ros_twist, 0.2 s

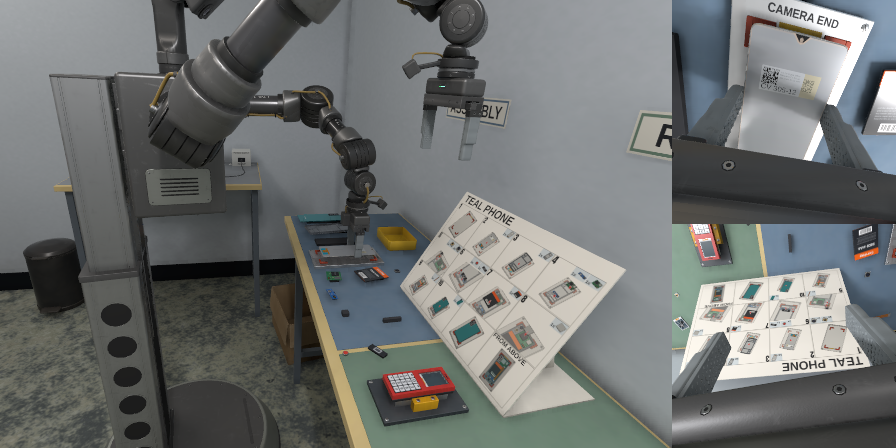R 517 -366 399, 0 0 -100, 0 100 0, 110. L 512 -16 37, 0 0 -100, -14 -99 0, 74. Base. Camera 71 -947 500, 35 87 -35, 93 -35 6

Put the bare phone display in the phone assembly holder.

right_twist: {linear: {x: 0.000, y: 0.000, z: 0.000}, angular: {x: 0.00, y: 0.00, z: 0.00}}
right_gripper: {position: 0.110}
left_twist: {linear: {x: 0.002, y: -0.002, z: -0.037}, angular: {x: 0.00, y: 0.00, z: 0.00}}
left_gripper: {position: 0.069}
cmd_vel: {linear: {x: 0.000, y: 0.000}, angular: {z: 0.00}}
